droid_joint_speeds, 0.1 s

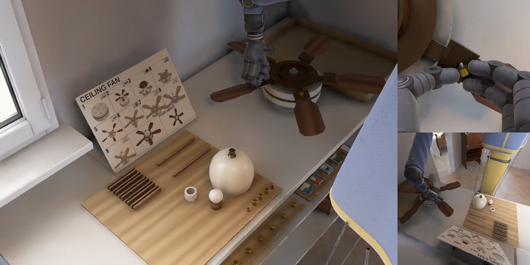R joints 84 21 -114 55 -73 18 16, 899 -241 919, -20 4 -98, -33 94 11, 8, tips 0 -18 159, 15 15 160, -15 9 160. Torso joints 916. Base. Camera -250 747 1996, 64 -39 -66, -55 -84 -3

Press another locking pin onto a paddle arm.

[0.00, 0.00, 0.00, 0.00, 0.00, 0.00, 0.00, 1.00, 0.000, 0.018, -0.012, 0.000, -0.020, -0.013, 0.000, -0.013, -0.012, 0.000, 0.000, 0.000, 0.00]
